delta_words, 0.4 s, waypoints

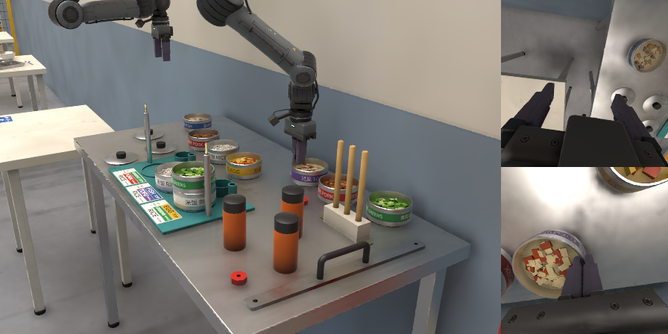R 148 530 1369, 0 100 0, -52 0 85, 6. L -352 324 1970, 0 100 0, 46 0 -89, 94. Base. Camera 583, 0 38 93, 100 0 0

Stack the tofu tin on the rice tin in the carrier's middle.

R left 69 up 61 away 12 cw 9 close 6 L right 0 B500500500
